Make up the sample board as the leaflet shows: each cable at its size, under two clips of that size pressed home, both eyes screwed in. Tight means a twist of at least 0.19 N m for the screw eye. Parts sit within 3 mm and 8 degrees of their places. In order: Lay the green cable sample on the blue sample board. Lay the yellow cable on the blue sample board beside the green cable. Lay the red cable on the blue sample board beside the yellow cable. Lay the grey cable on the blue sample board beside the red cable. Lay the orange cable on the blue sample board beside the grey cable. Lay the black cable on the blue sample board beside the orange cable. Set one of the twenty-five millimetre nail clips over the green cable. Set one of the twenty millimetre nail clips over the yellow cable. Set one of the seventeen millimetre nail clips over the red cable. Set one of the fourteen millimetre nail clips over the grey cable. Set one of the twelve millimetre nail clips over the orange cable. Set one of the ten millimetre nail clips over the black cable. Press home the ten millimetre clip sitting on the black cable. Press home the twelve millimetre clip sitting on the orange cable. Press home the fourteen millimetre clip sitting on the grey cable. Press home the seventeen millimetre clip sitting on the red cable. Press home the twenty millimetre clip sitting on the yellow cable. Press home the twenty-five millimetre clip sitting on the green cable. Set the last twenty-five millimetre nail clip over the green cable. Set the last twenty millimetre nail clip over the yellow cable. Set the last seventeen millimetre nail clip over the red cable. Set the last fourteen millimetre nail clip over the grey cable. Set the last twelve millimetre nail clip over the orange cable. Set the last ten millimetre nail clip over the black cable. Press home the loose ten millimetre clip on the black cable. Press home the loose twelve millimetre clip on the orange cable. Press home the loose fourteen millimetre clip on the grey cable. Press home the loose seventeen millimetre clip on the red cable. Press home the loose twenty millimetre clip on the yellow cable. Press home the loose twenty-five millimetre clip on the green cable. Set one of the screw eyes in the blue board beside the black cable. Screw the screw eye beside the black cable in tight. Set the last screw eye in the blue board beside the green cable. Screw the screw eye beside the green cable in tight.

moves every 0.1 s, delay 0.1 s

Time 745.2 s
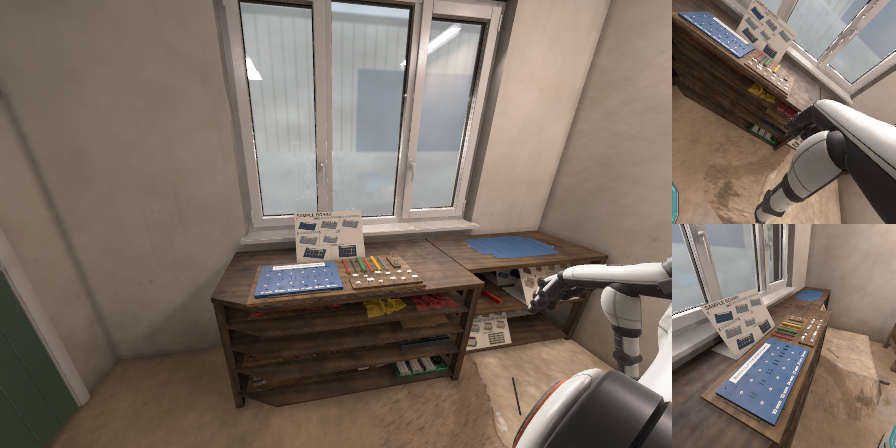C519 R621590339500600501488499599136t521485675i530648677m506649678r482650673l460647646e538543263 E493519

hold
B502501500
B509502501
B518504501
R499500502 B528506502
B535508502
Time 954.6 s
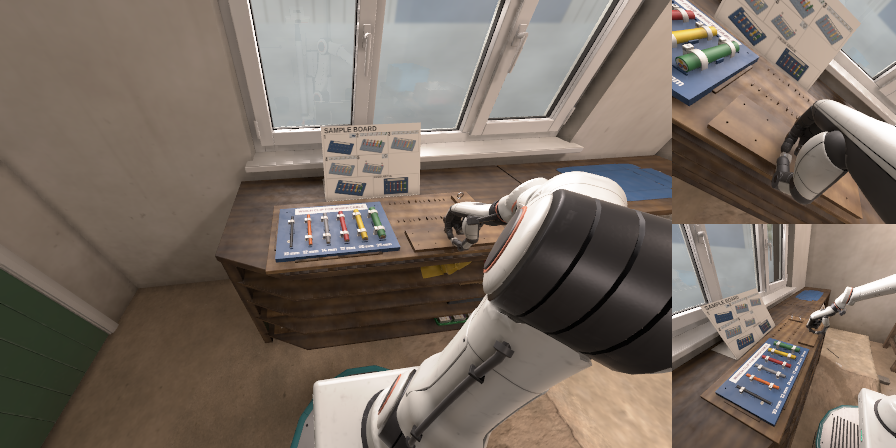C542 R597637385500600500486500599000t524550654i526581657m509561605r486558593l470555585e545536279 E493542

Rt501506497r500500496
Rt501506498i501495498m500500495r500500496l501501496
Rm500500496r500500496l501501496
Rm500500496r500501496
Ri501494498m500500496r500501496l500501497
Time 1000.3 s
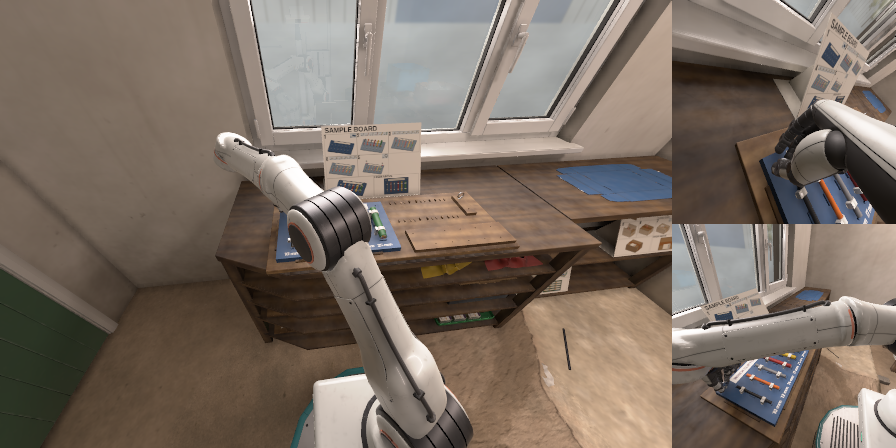C542 R450629421500600500569500573015t521547678i530584678m505581675r486557594l469556584e498558313 E493542

Rt499497500m500505501
Rt499499500m500504502
R501499499t500503499
Rt500503499m500500501
Rm500499501
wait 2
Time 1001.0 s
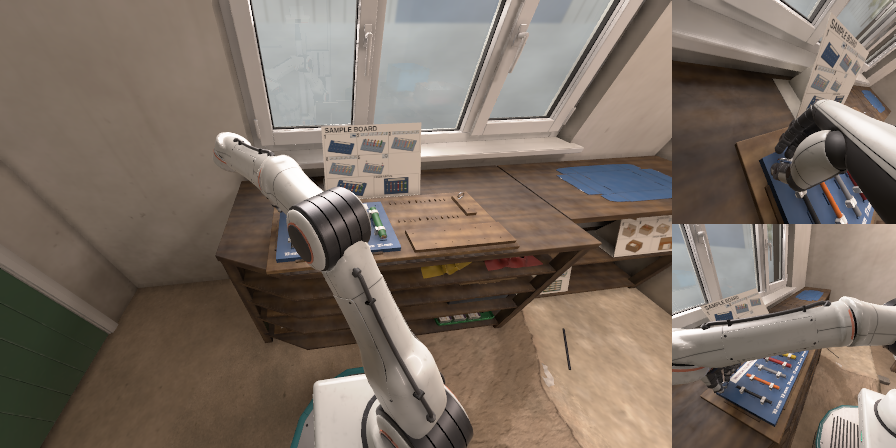C542 R450629421500600500569500573018t521546677i530584678m506586678r486557594l469556584e498558314 E493542

R501495499
R501491498500499500500
R501486498500494500500
R500485499500488500500
R501489499500477500500
R500495497500467500500
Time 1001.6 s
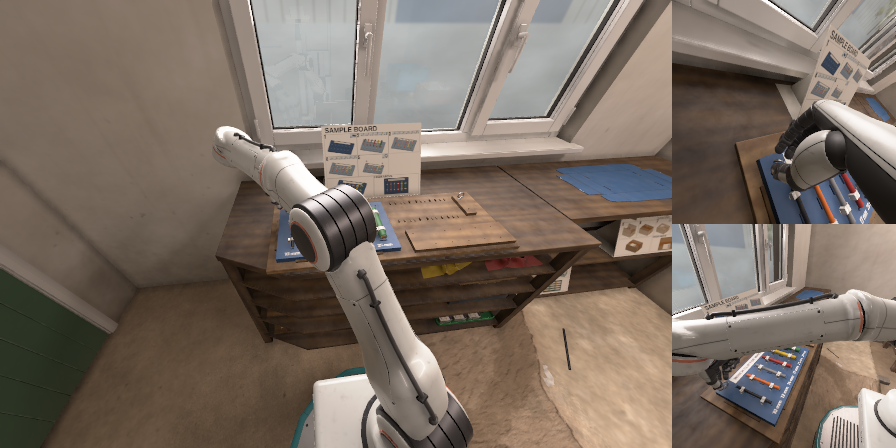C542 R450624421500600500558500581018t521546677i530584678m506586678r486557594l469556584e502553309 E493542

R501497496500462501500
R501498496500461501500
R501498497500465501500
R501498497500470502500
R502499498500474502500
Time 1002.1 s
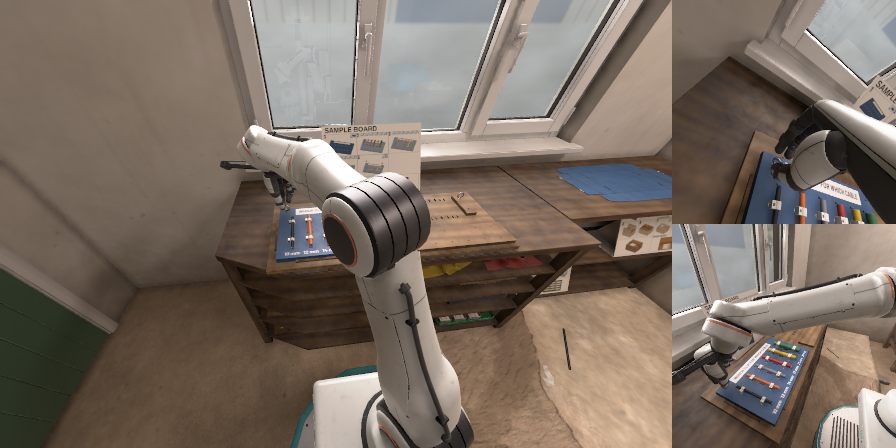C542 R450623419502600499493501600018t521546677i530584678m506586678r486557594l469556584e514544301 E493542

R503498499501476502500
R502499498500479502500
R502498498500480502500
R502499498500481502500
R502499499499482502500
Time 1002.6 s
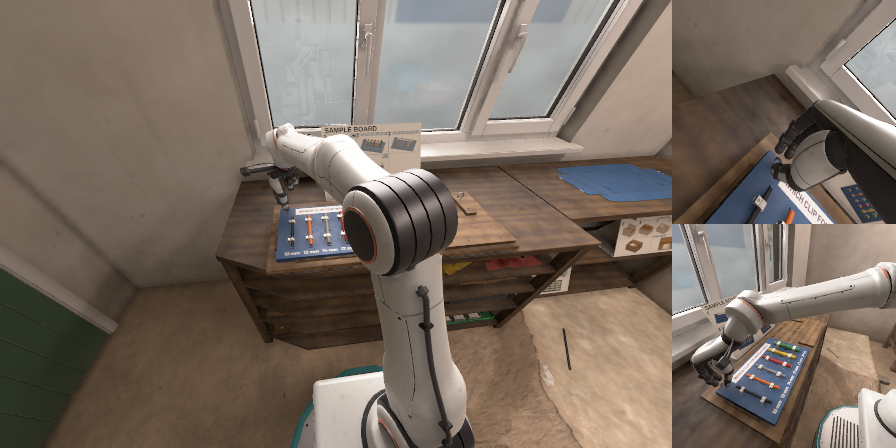C542 R450623419501600501452500587018t521546677i530584678m506586678r486557594l469556584e518543302 E493542

R502499499499481501500
R503499498499480501500
R503499498499480501500
R502500499499478501500
R502499499499476502500
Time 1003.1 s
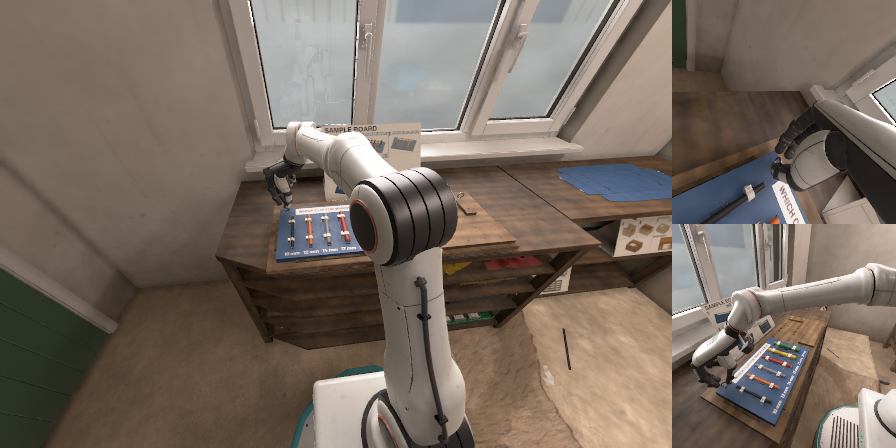C542 R451623418501600501423501563018t521546677i530584678m506586678r486557594l469556584e519546308 E493542

R503499499499475502500
R503499499499473501500
R503500499499472500500
R503500499498469501500
R503500499498468501500
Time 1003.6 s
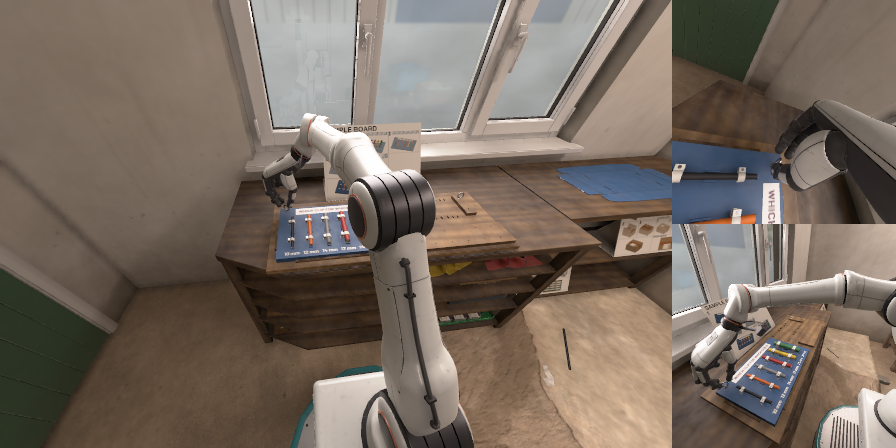C542 R451623418501600502401500517018t521546677i530584678m506586678r486557594l469556584e518555321 E493542

R504500500498469500500
R503499499498471500500
R502501499498477500500
R502501500498482499500
R502501500498485499500
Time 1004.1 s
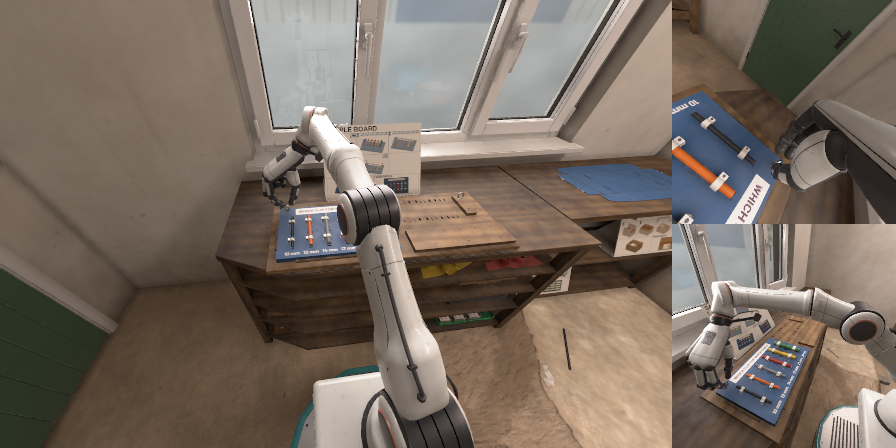C542 R453623418499600502406500465018t521546677i530584678m506586678r486557594l469556584e513574338 E493542

R502505499498488500500
R501510497498490500500
R501513497498494499500
R501513497
R501509497
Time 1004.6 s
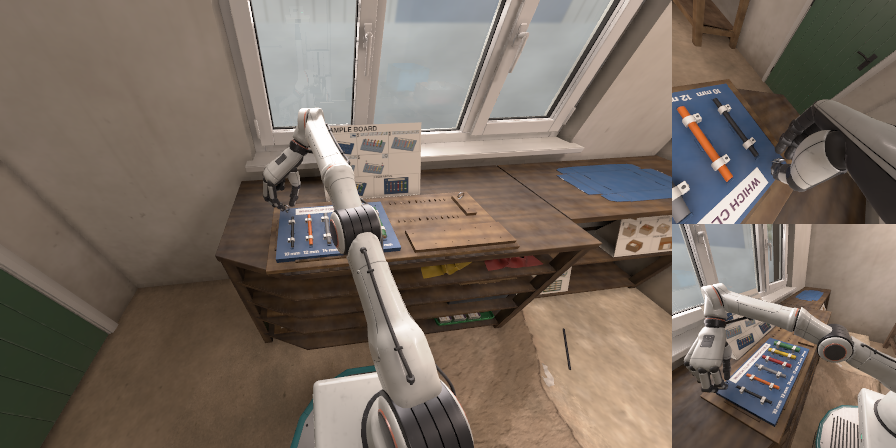C542 R453627419500600501414500448018t521546677i530584678m506586678r486557594l469556584e510588345 E493542

R501503498500500500500
hold
hold
hold
Rt501512498m500492497
hold
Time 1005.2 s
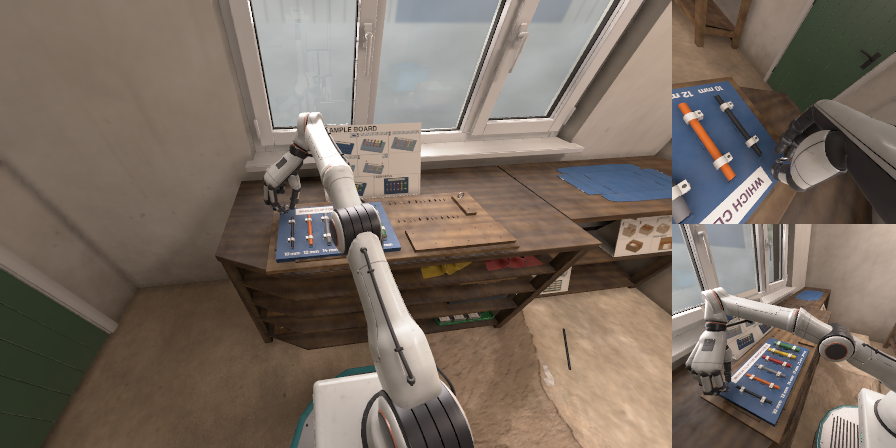C542 R453629418500600500414500448015t521548677i530584678m506585678r486557594l469556584e511587344 E493542

Rt501512498m500492497
Rt501511498m500491496
Rt501512498
Rt502514497
Rt503517495
R501499498t504518495
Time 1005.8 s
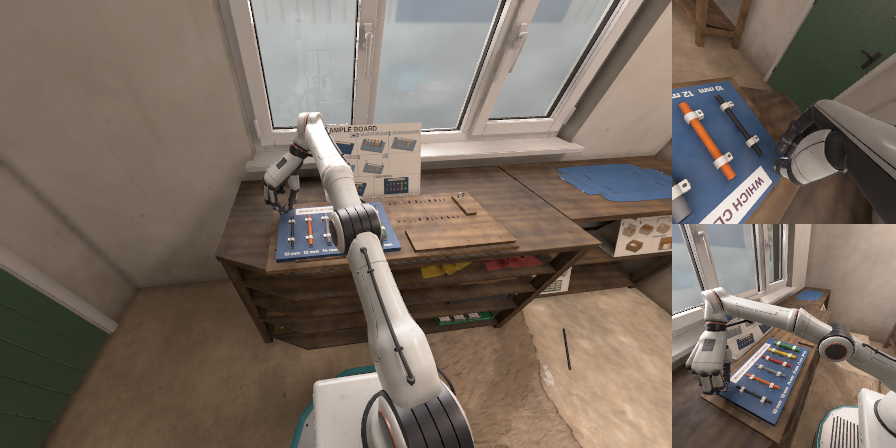C542 R453629418500600500415500448008t519555677i530584678m505584677r486557594l469556584e510587344 E493542

R501499498t504518494
hold
hold
hold
R500498497500506500500
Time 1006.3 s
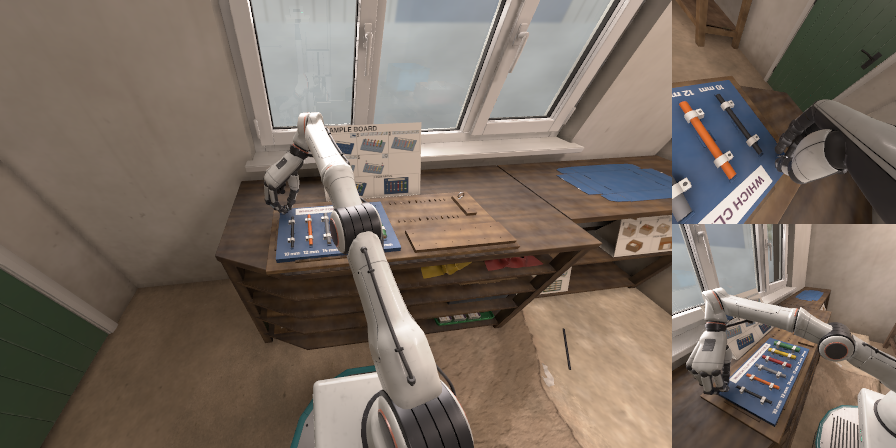C542 R453629418500600500415500448002t518560675i530584678m505583677r486557594l469556584e511586344 E493542

R500498497500512500500
R500498496500515500500
R499498496500520501500
R499498496501526501500
R498498496501530501500
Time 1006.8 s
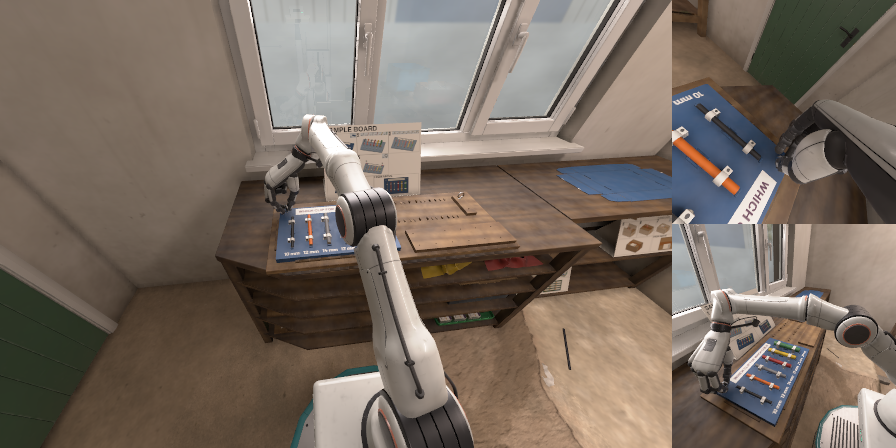C542 R453629418501600499402501479002t518560675i530584678m505583677r486557594l469556584e515566332 E493542

R497498496501533501500
R497498497501535501500
R497498497502534501500
R496499497502531500500
R496499497502530500500
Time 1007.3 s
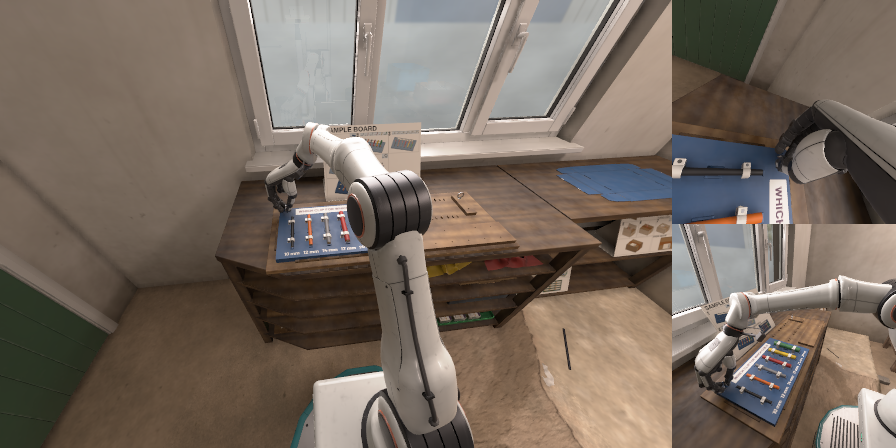C542 R452629418501600499408501540002t518560675i530584678m505583677r486557594l469556584e519550314 E493542

R497498498502527500500
R497498498502525500500
R497499499501523500500
R497498499501522500500
R497498500502521500500
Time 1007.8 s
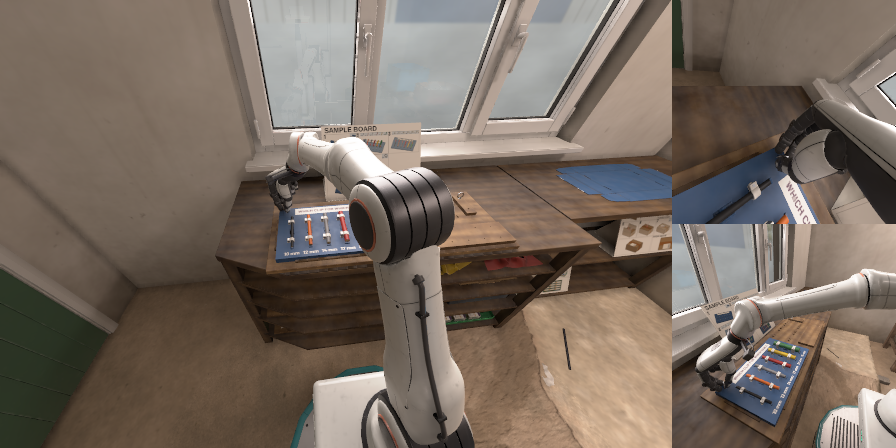C542 R451629419500600499436501577002t518560675i530584678m505583677r486557594l469556584e519545305 E493542

R497498500502520500500
R497498500501520499500
R498498500501521499500
R498498500501522499500t505503499
R498498501501524499500t506504498
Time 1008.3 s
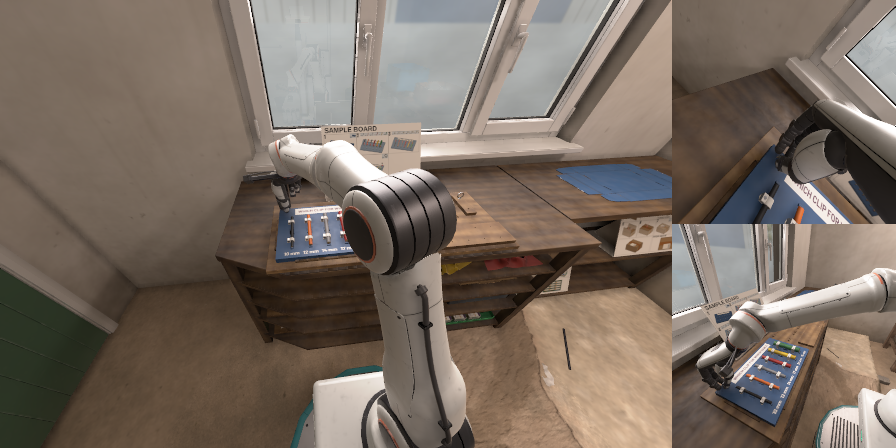C542 R451629419500600500470500596002t518560675i530584678m505582677r486557594l469556584e516544301 E493542

R498498502501527499500t508506497
R498498501501530499500t510511496
R498498501501535499500t512516494
R498498502501540499500t512517494
R499497503501541499500
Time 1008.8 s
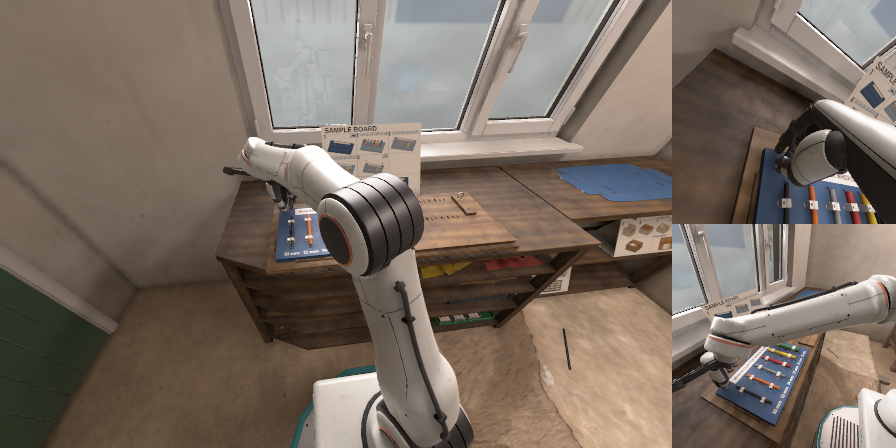C542 R451630420499600500532500595003t520559675i530584678m505582676r486557594l469556584e507548305 E493542

R499497503501539499500
R499497503500537499500
R500496504500535499500
R501497504500532499500
R502497503500528499500
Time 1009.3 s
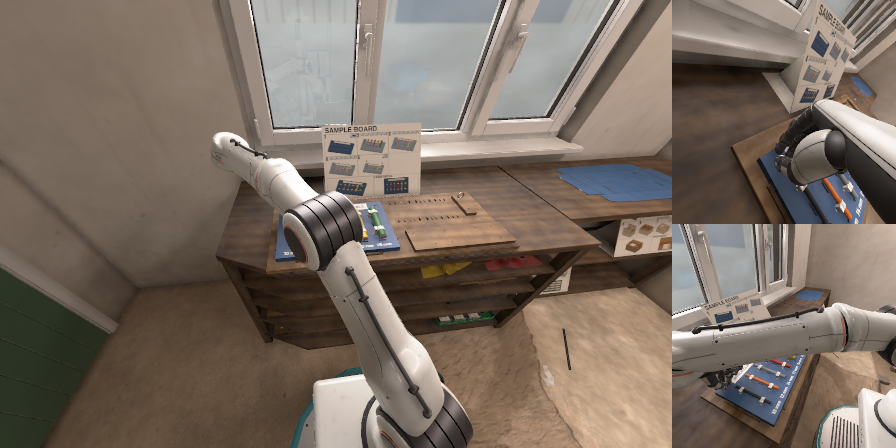C542 R451630420500600500585500553002t520560674i530584678m505581676r486557594l469556584e493565319 E493542

R502496503500523499500
R502496503500519499500
R502497503500512500500
hold
R503497501500501500500
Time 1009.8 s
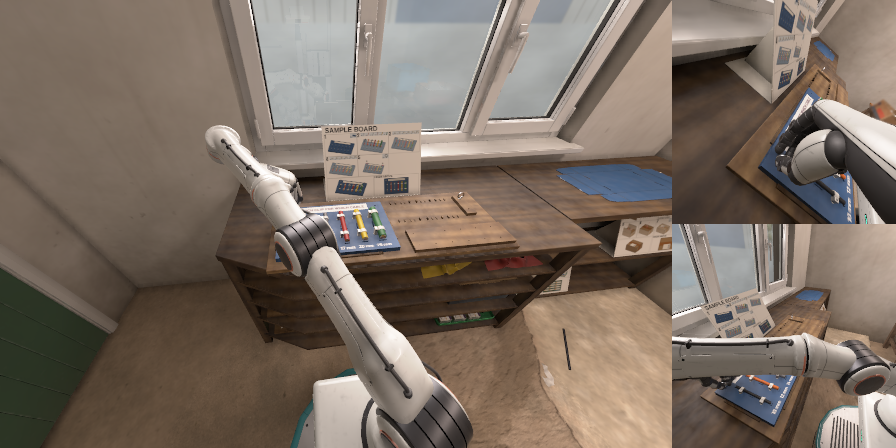C542 R451630421500600500596500527001t519561674i530584678m505582677r486557594l469556584e486583328 E493542

hold
Rt504492502m500503500
Rt505490501m500505499
hold
Rt504493499m500504500
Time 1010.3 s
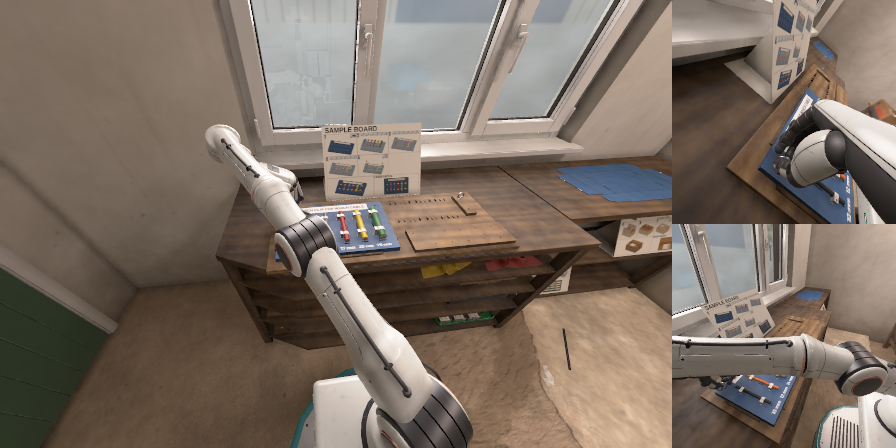C542 R451629421500600500596500527012t524552675i530584678m505586676r486557594l469556584e485584329 E493542

Rt500491500m500500501
R502498499t498491501
Rt499496502
Rt500501501m501499501
Rt501503501
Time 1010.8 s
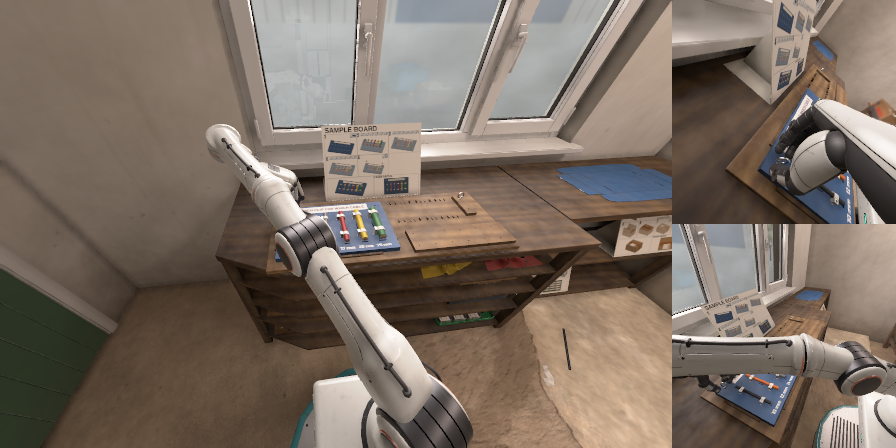C542 R451629421500600500596500527020t523544676i530584678m505586677r486557594l469556584e486584329 E493542

hold
hold
hold
R500495500
R499491500500498500500
R500488499500494500500
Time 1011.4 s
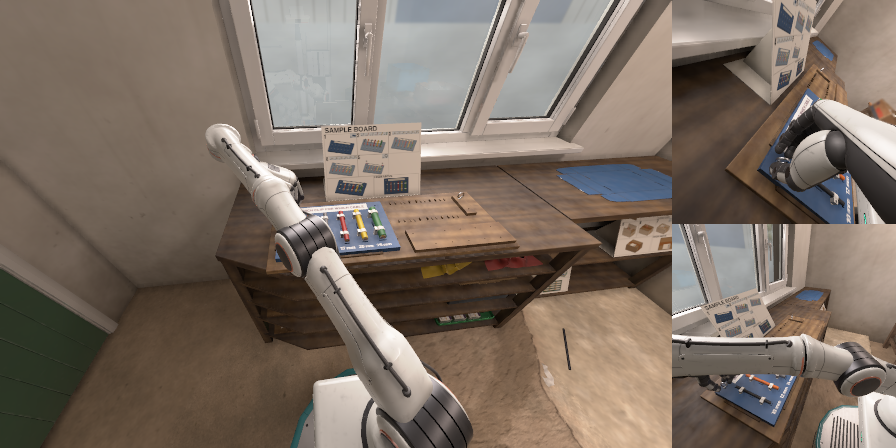C542 R451628421500600500596500527018t524546677i530584678m506586678r486557594l469556584e485585329 E493542

R501485499500489500500
R501488498500484500500
R500493498500481500500
R500496498500477501500
R500498498501472501500
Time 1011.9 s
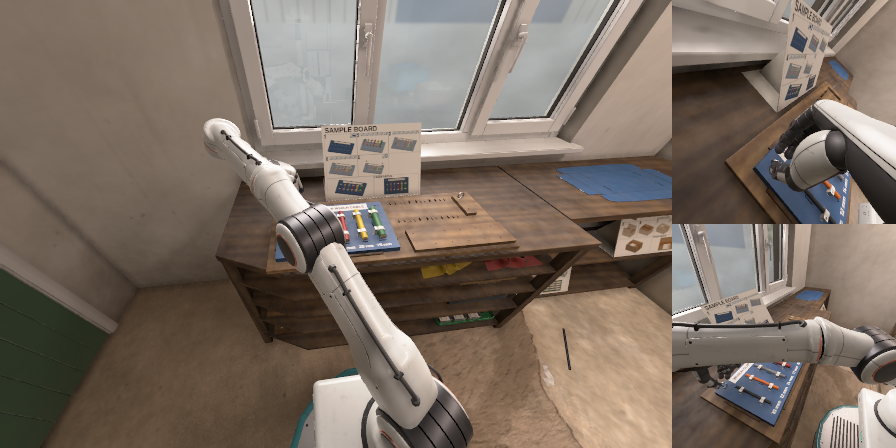C542 R451624421501600499585499552018t524546677i530584678m506586678r486557594l469556584e492567320 E493542

R500498497501469502500
R499498496501466502500
R500498496501463501500
R500499496501461501500
R501498496500461502500
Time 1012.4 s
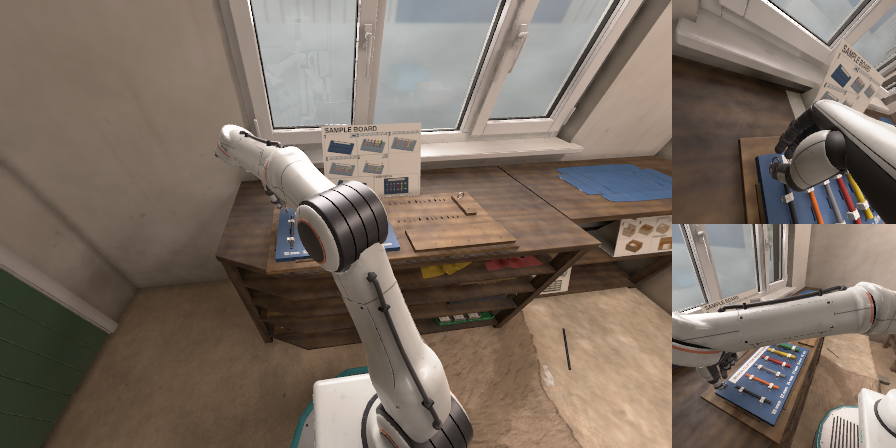C542 R450624420502600499536500593018t524546677i530584678m506586678r486557594l469556584e507549306 E493542

R501498496500465502500
R501498497501468502500
R502499497501472502500
R503498498500476502500
R502498498500478502500
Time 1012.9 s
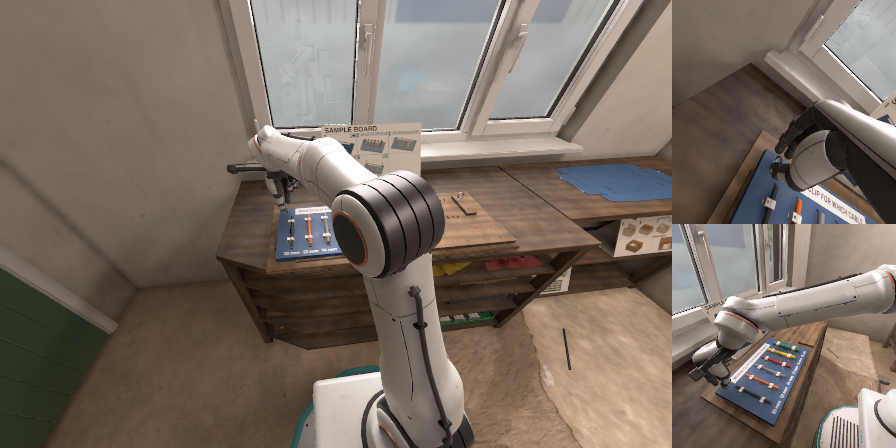C542 R450624419502600500476501597018t524546677i530584678m506586678r486557594l469556584e516544301 E493542

R502498499500480502500
R502498498500481502500
R502499498500481502500
R503499498500481502500
R503499499499480501500
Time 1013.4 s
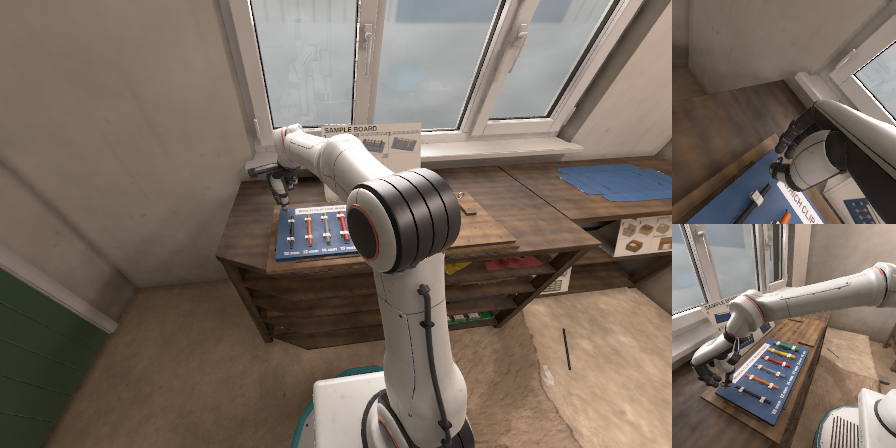C542 R450623418501600501441500581018t524546677i530584678m506586678r486557594l469556584e519544303 E493542

R502499499499479501500
R502499498499479501500
R503499498499478501500
R503499499499475501500
R503499499499473501500
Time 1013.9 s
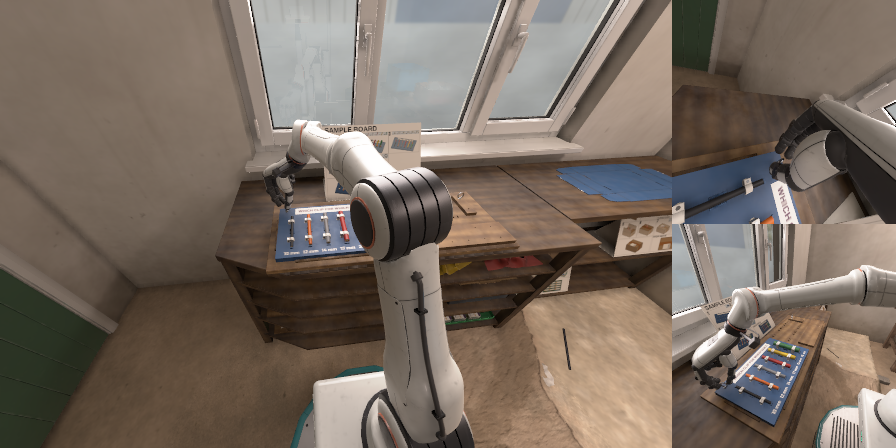C542 R451623418501600501413501550018t524546677i530584678m506586678r486557594l469556584e519548311 E493542

R503499499498471501500
R503499499498469501500
R503500499498468501500
R504501499498467501500
R503505500498473500500
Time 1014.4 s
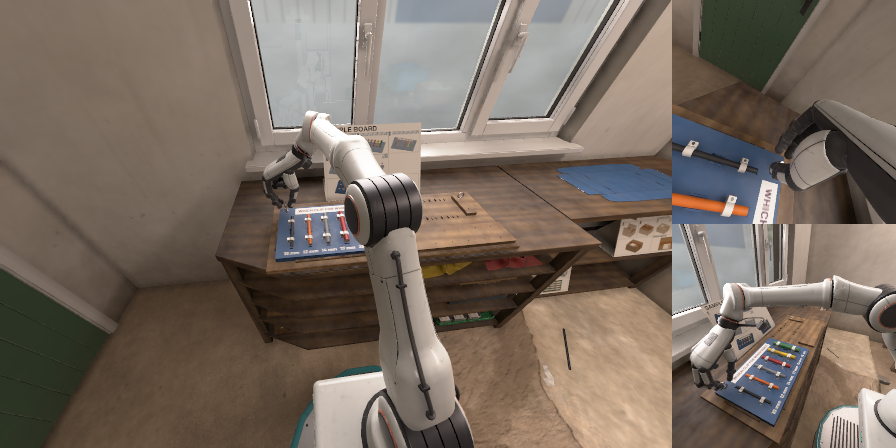C542 R452623418500600501400500494018t524546677i530584678m506586678r486557594l469556584e516561328 E493542

R502511500498484500500
R501512499498492500500
R502511499
R501507499
R501503499
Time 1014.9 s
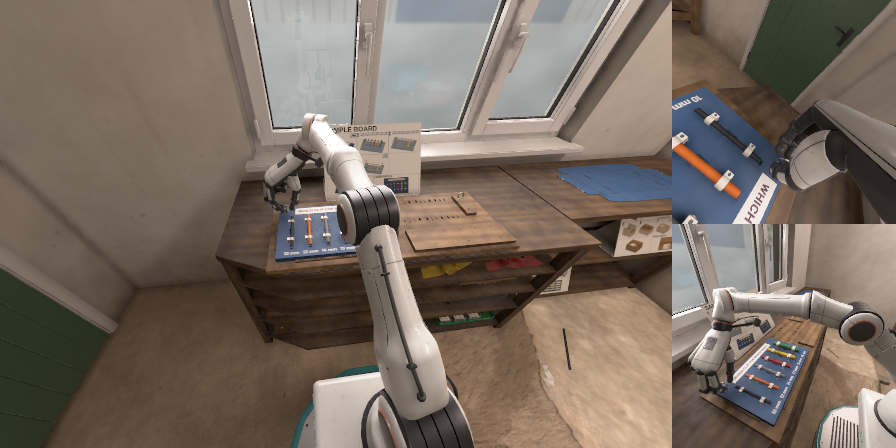C542 R452629418500600500404500471018t524546677i530584678m506586678r486557594l469556584e515569334 E493542

hold
R501499499
hold
Rt501511499m500493498
hold
Rt501511499m500493498
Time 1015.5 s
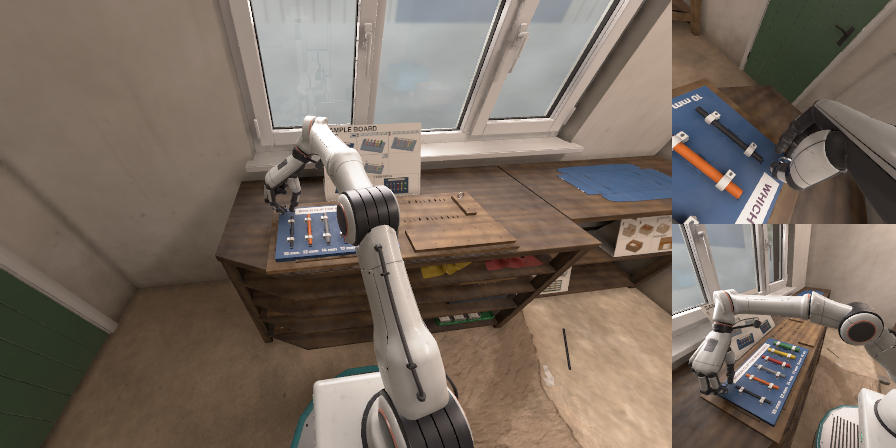C542 R452629418500600500404500472008t525553676i530584678m506581676r486557594l469556584e515569334 E493542

Rt501510498m500493497
Rt500514496m500492497
Rt500517495
Rt499519494m501492496
Rt498519493m501491495
Rt498518493
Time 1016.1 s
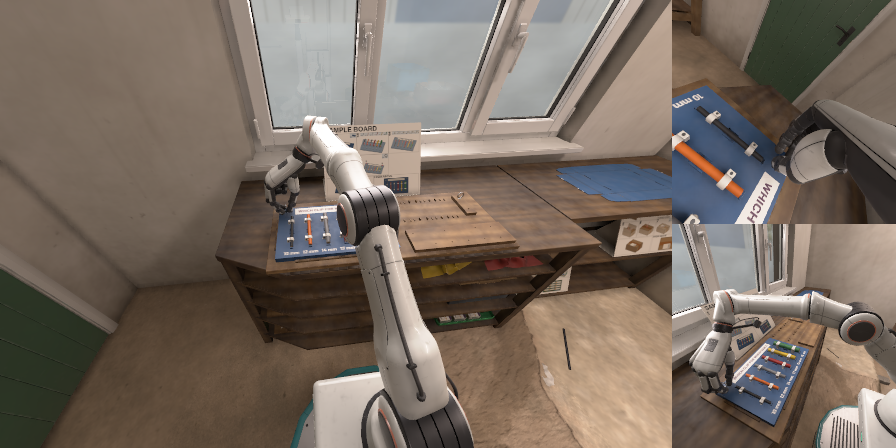C542 R453630418500600500404500471001t525559676i530584678m506579676r486557594l469556584e515569334 E493542

Rt498516494m501491496
hold
hold
R498498499501509500500
R497499499501519500500t495500498m499493497
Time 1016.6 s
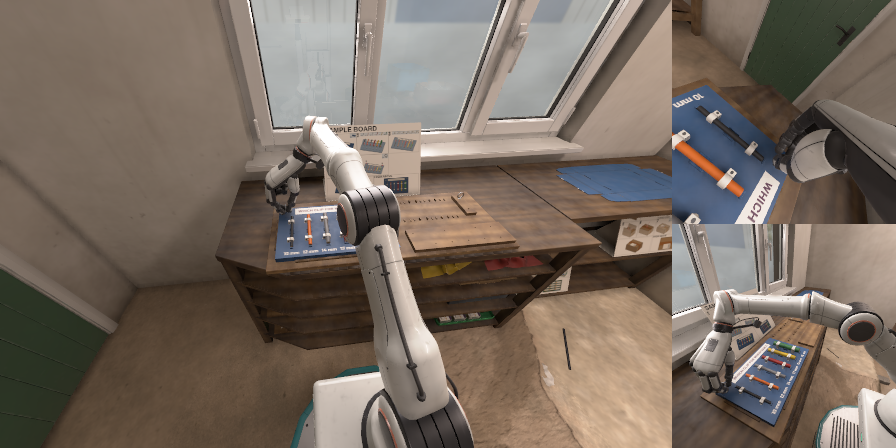C542 R453630418500600500404500473000t524561675i530584678m507577675r486557594l469556584e515566332 E493542

R497498499501527500500t494501498
R497498499501532500500m499493497
R499499500501533500500t496508497m500492497
R499499501502533501500t499514495m501492496
R500499501502531500500t500516495
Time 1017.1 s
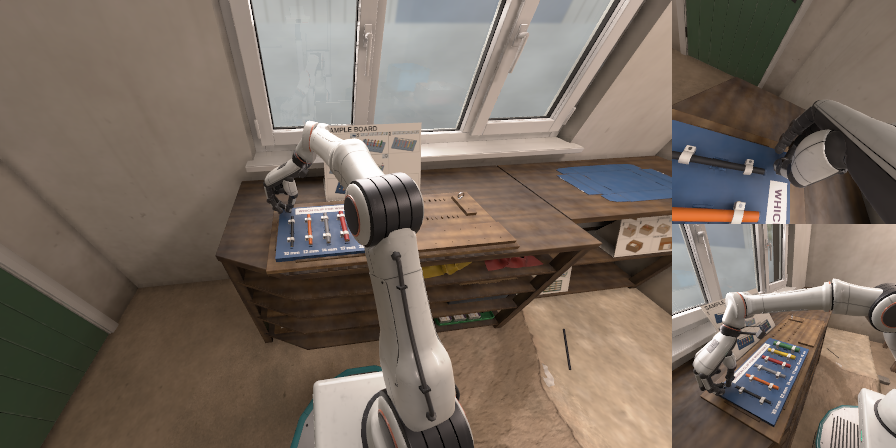C542 R451630418501600498404501528004t518555676i530584678m505576675r486557594l469556584e518551316 E493542

R501499500502527500500
R500498501502525500500
R500498501502524500500
R500498501502522499500
R501498501502521499500
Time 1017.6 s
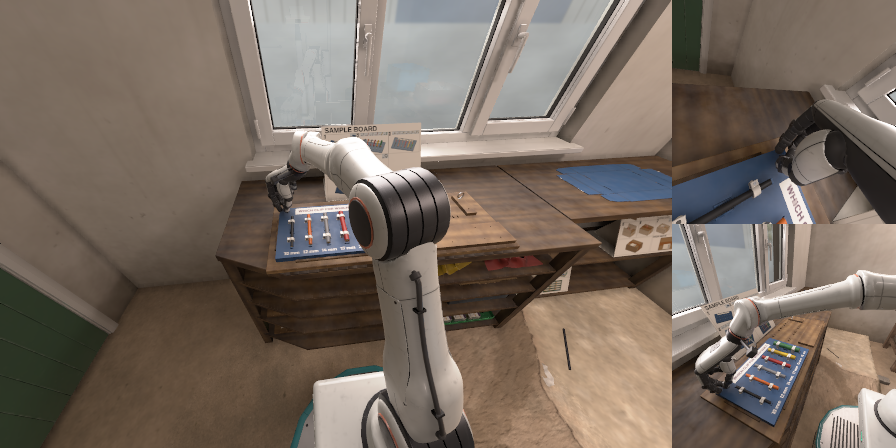C542 R450630418499600499429500570000t517560675i530584678m506576675r486557594l469556584e519545306 E493542

R501498500501521499500
R501498501501520499500
R501498501501520499500
R501498501501521500500
R502499501501522500500
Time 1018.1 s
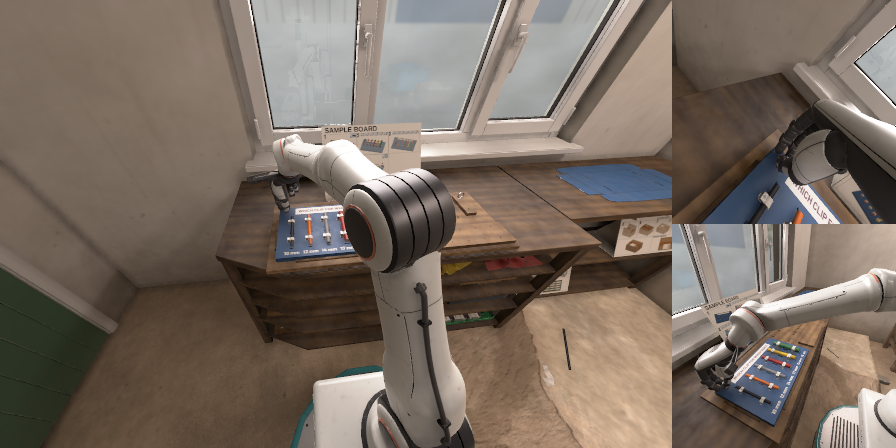C542 R450630419500600500461500592000t517560674i530584678m506577675r486557594l469556584e517544302 E493542

R502499500500524499500
R502498501500528499500
R501498501501531499500
R501498501501536498500
R502498502500540498500
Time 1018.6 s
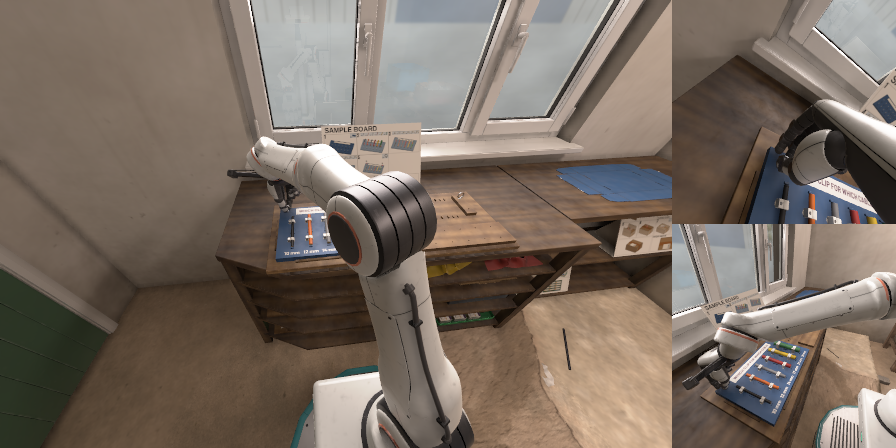C542 R450630420499600500512500599000t517561674i530584678m506577675r486557594l469556584e509547304 E493542

R502498502500541499500
R503498501500539499500
R503498501500536498500t504504500m501492497
R502498501499533498500t506505499m501492496
R502498500499530499500t508509498m501491495
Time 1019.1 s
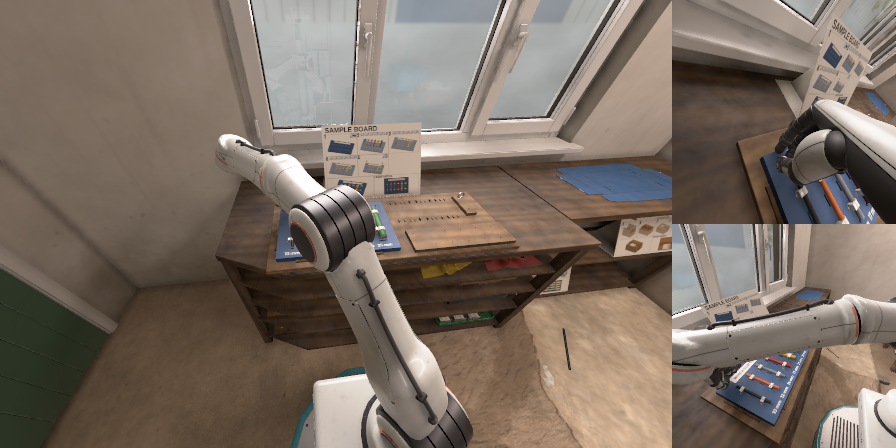C542 R451630421499600502576499565002t516557676i530584678m506577676r486557594l469556584e495562317 E493542

R501499500499526499500t510515495m501491495
R501499500498522499500t511518494m500491495
R501500499498517500500t510520493
R501500499499510500500
R501499499499504500500
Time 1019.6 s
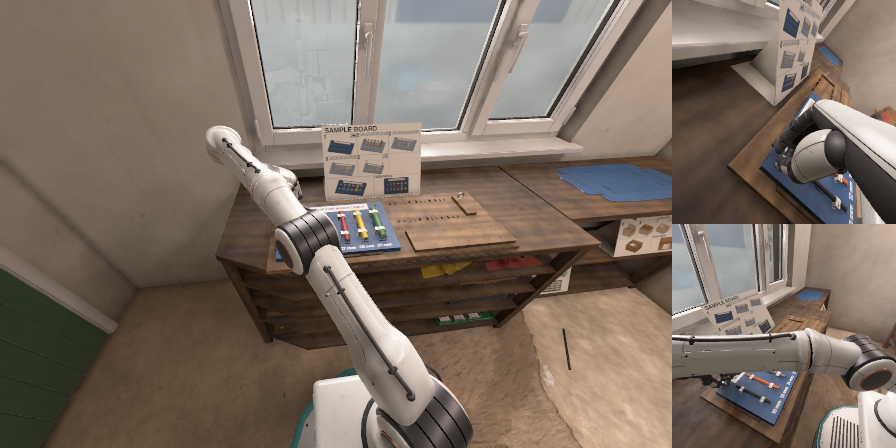C542 R451630421500600501596500528000t521562675i530584678m506577676r486557594l469556584e485584328 E493542

hold
hold
Rt499491502m500505500
Rt499491501i500499501
Rt500492500i500497500
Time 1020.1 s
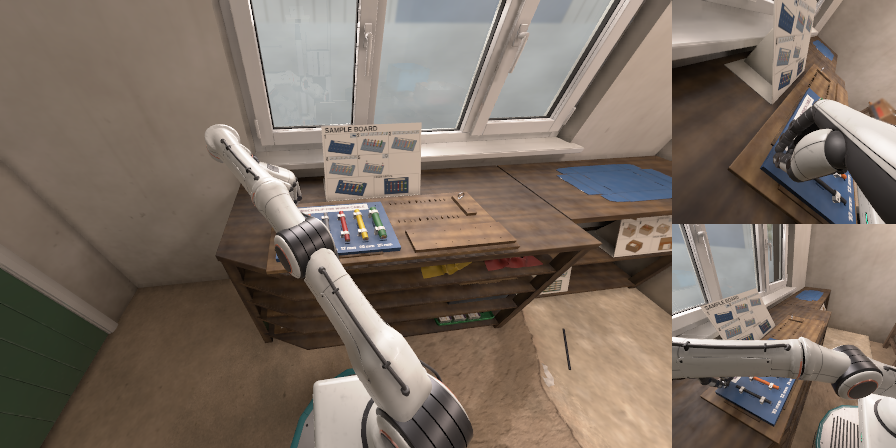C542 R451630422500600500596500526000t525561675i530585678m506579675r486557594l469556584e485586329 E493542

Rt499491500i500499500m500505500
Rt498490502m500505501
Rt498493502i500501500m500504501
Ri500501499
hold
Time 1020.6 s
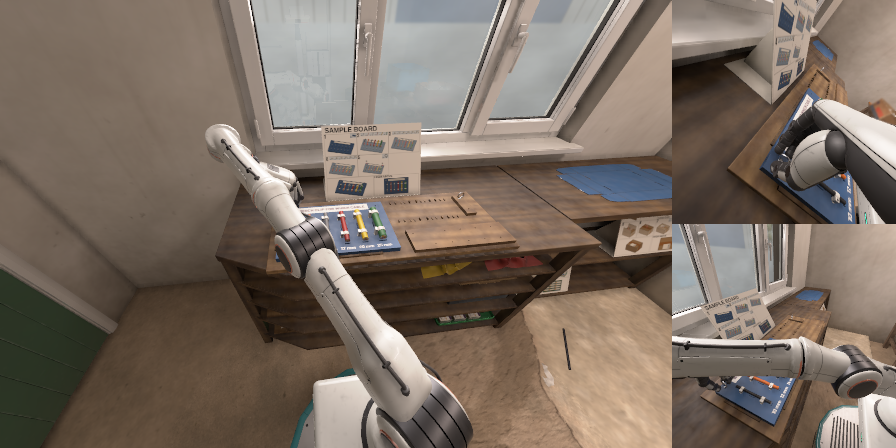C542 R451630421500600500597500526016t523548677i530584678m506586677r486557594l469556584e485586329 E493542

Ri500501500
Ri500500501
hold
Rm500500501
Rt499499500
R502495499500499500500
